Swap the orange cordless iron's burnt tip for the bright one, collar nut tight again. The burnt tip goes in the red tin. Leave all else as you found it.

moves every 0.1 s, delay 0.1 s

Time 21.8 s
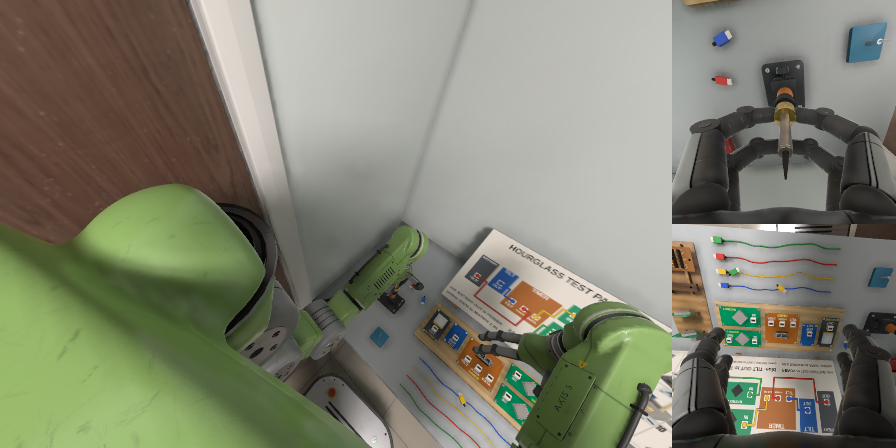C551 R604655268500600500426500567126t518426647i518574647m482574647r482426647e557618213 L553692335500600501423500436014t519516630i518486631m482494627r482506627e495644286

L498500496500483500500t500501500i500499500m500499500r500501500
L499500497500497500500t500501500i500499500r500501500
L501500499500510500500t500502500i500498500m500498500r500502500
L502500501500524500500t500503500i500498500m500497500r500503500
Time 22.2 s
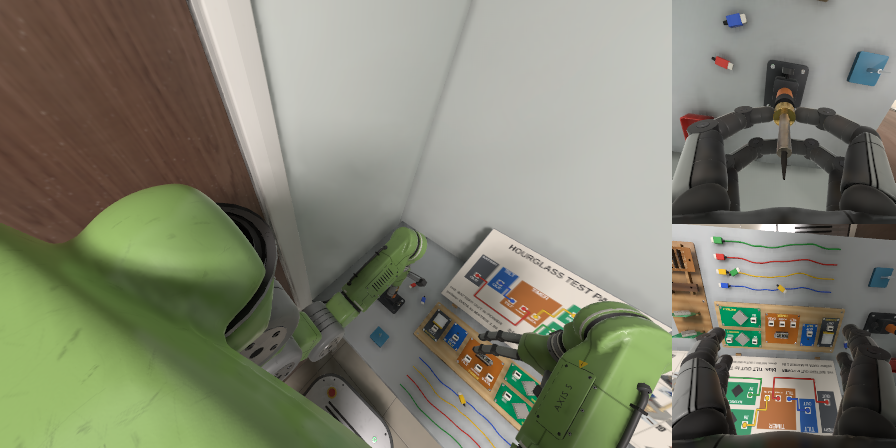C551 R604655268500600500426500567126t518426647i518574647m482574647r482426647e557618213 L552692334500600501436501424018t519517631i518483632m482493627r482508628e494645285

L504499503500535500500t500505499i500495499m500492500r500508500
L505499503500546500500t500505500i500493499m500489502r500511502
L507499502500554500500t500502500i500495499m500490503r500510503
L508499500500558500500i500499500m500493503
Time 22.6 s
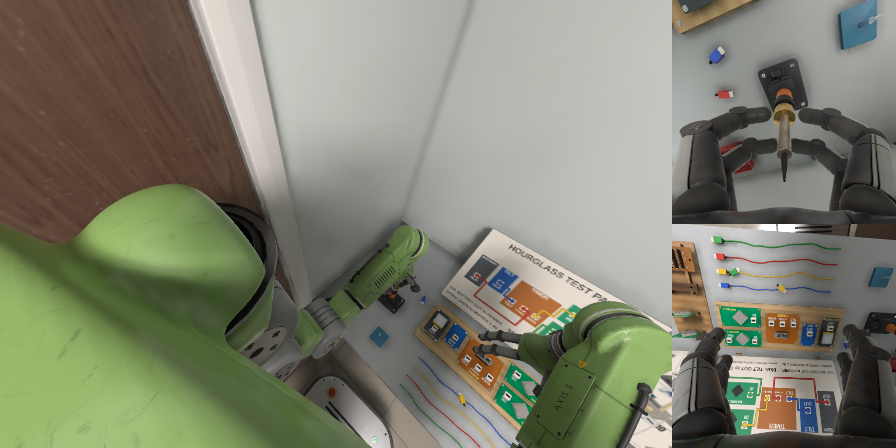C551 R604655268500600500426500567126t518426647i518574647m482574647r482426647e557618213 L554692336500600500405500470028t519522630i518478631m482485628r482516628e496644287

L509499499500559500500i500501500m500496502r500504501
L508499497501559500500
L507500495501559500500r500501500
L506500494500559500500m500499500
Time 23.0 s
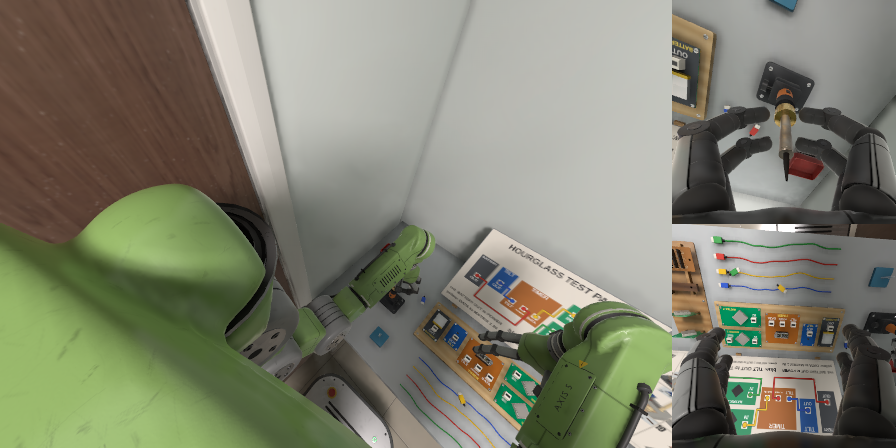C551 R604655268500600500426500567126t518426647i518574647m482574647r482426647e557618213 L558692335500600500415500553028t519522631i518478631m482479630r482521630e498641288

L505499492500558500500
L503499491500558500500
L501499491500559500500
L499499490500559500500
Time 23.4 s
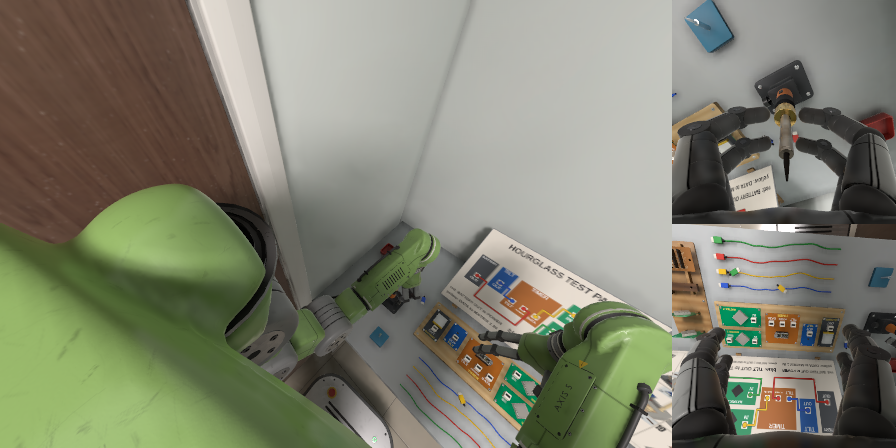C551 R604655268500600500426500567126t518426647i518574647m482574647r482426647e557618213 L560692332500600500485500599028t519522631i518478631m482479630r482521630e498639287

L497499490500559500500
L495500491500559500500
L494500493500559500500
L492500494500559500500
